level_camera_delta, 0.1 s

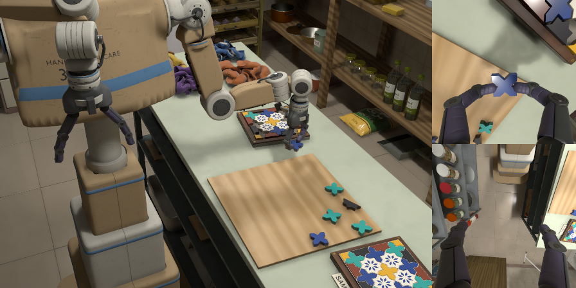R -247 604 843, 0 100 0, 91 0 41, 126, tips 0 -74 146, 0 74 147. L 262 979 1375, 0 100 -1, 61 1 79, 27, tips 0 23 130, 0 -20 131. Base. Camera 1843, 0 58 82, 100 0 0

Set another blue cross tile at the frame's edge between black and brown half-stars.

R500500500 L502500553501497500485t500493497i500509496 B500500500
